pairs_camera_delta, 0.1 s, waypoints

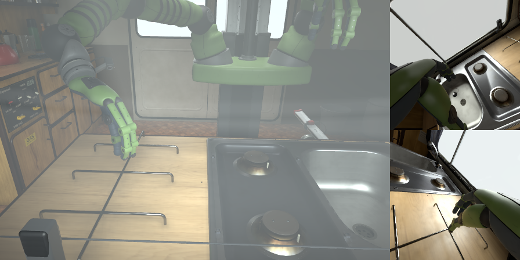R -163 37 550, 15 96 23, 67 7 -74, 33, tips 17 44 146, 23 92 144, 6 92 144. L 270 -193 565, -1 91 41, 3 -41 91, 118, tips 15 27 141, 23 -110 144, 6 -110 144. Camera 1146, 2 -91 -40

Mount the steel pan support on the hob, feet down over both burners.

R: position x=-3 y=+32 z=+7 rotation rx=-0.2 ry=+0.4 rz=+0.2 grip=-1 thumb thumb_x=+0 thumb_y=+0 thumb_z=+0 index index_x=+0 index_y=+0 index_z=+0 middle middle_x=+0 middle_y=+0 middle_z=+0 | L: position x=+0 y=+0 z=+0 rotation rx=-0.1 ry=+0.0 rz=+0.1
